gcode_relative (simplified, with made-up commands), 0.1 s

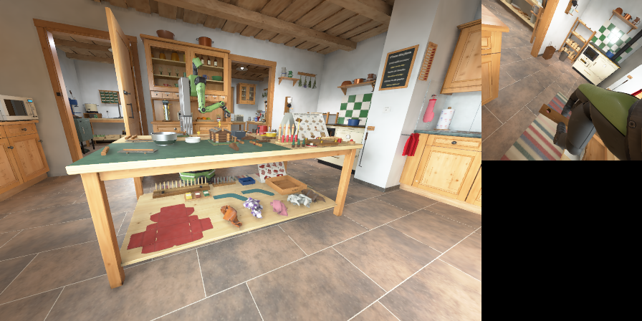R 444 -108 937, -4 1 -100, 100 5 -4, 5, tips 17 32 107, 18 59 108, 6 45 63, -10 43 56. Base. Camera -586 -2290 988, 49 83 -27, 87 -50 2

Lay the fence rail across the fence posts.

G91 G1 X0.0 Y0.0 Z0.0 A0.0 B0.0 C0.0 S0.0
M100 (base) -9.4 0.0 0.1
